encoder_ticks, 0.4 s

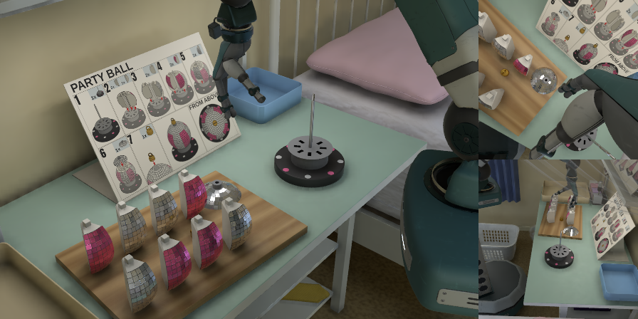R joints 34 32 95 54 0, 470 -259 268, -50 34 -80, 66 -45 -60, 96, tips 15 -12 123, 21 106 124, 4 106 125. Torso joints 691. Base. Camera 244 783 833, 19 -82 -55, -98 -21 -1
2436,2409,3124,2659,2048,96,15,-12,123,21,106,124,4,106,125,691,0,0,2048

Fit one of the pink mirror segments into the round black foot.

2439,2407,3126,2658,2046,96,15,-12,123,21,106,124,4,106,125,691,14,1,2137
